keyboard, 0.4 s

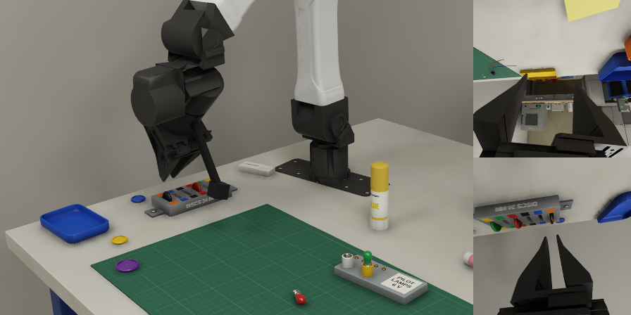R -126 435 1114, -46 70 55, -76 2 -65, 15. L 408 371 595, -59 75 -29, 28 -15 -95, 75. Camera 1296, -2 35 94, 100 5 0

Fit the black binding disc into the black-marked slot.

R> a4 f8 s4 k1 e5
